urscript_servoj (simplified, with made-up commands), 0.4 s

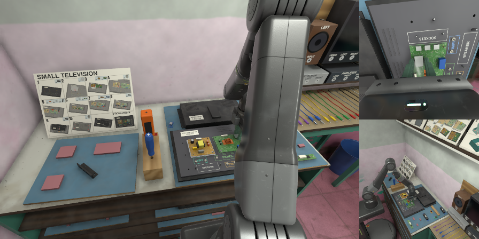R joints 17 47 93 0 40 74, 496 -200 56, 0 0 -100, -100 2 0, 27. Torso joints 474. Base. Camera -10 163 637, 74 -14 -66, -18 -98 0
servoj([0.2924, 0.8130, 1.6221, -0.0045, 0.7047, 1.2982])
rq_move(192)
set_torso([0.474])
set_base([0.000, 0.000, 0.0000])

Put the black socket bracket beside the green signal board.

servoj([0.2366, 0.7095, 1.6440, -0.0036, 0.7877, 1.2517])
set_base([0.000, 0.000, 0.0005])
